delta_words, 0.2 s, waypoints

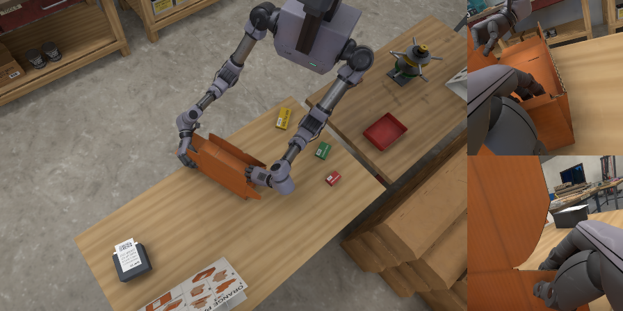R -113 1327 582, 58 51 -63, -59 -26 -76, 0, tips 15 40 123, 21 52 126, 5 50 125, -11 48 122, -28 46 108. L 188 1365 555, 3 96 28, 90 10 -42, 82, tips 13 3 124, 25 -94 123, 5 -94 121, -15 -94 119, -39 -97 106. Base. Camera 2190, 4 90 43, 100 -5 0

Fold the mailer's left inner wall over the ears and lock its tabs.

R right 3 down 5 away 2 tipaway 0t501532483i497468480m500495498r500497499l501498499 L right 6 down 10 away 6 tipaway 2 tipright 1 close 21t503480500i499511503m500508504r501511503l502508503 B500500500
